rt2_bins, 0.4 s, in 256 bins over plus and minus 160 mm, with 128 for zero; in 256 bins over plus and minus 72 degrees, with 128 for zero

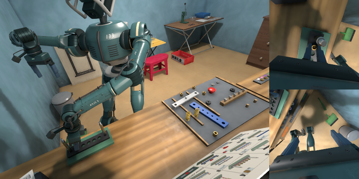R 329 -255 310, 0 0 -100, 0 -100 0, 110. L 564 -47 52, 16 -19 -97, -78 -62 -1, 17. Base. Camera 829 379 623, -76 -24 -60, -21 97 -13

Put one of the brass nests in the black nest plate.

0 128 128 128 128 128 128 0 129 128 122 128 128 128 193 128 128 128
